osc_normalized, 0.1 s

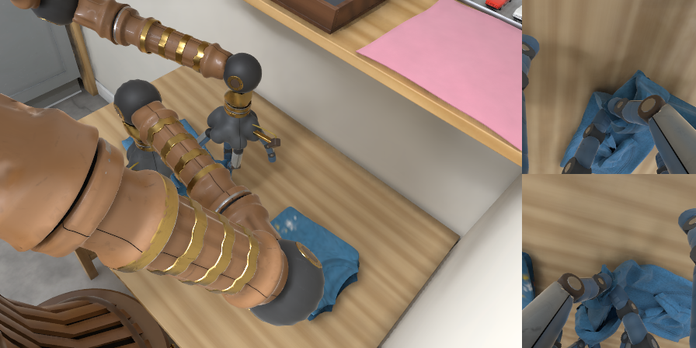R 402 -30 945, 9 -6 -99, 49 87 0, 1, tips 0 -9 179, 115 0 177, 0 12 178, -116 0 177. L 592 -22 910, -6 4 -100, -50 -87 0, 0, tips 0 12 179, 116 0 177, -1 -8 180, -116 0 177. Base. Camera 118 -548 1756, 47 41 -78, 73 -68 8

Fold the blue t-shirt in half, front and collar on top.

[-0.008, -0.031, -0.033, 0.013, 0.006, 0.010, 1.00, 0.000, 0.000, 0.000, 0.000, 0.000, 0.000, 0.000, 0.000, 0.000, 0.000, 0.000, 0.000, -0.004, -0.023, -0.018, 0.000, 0.000, 0.000, 1.00, 0.000, 0.000, 0.000, 0.000, 0.000, 0.000, 0.000, 0.000, 0.000, 0.000, 0.000, 0.000, 0.000, 0.000, 0.000]
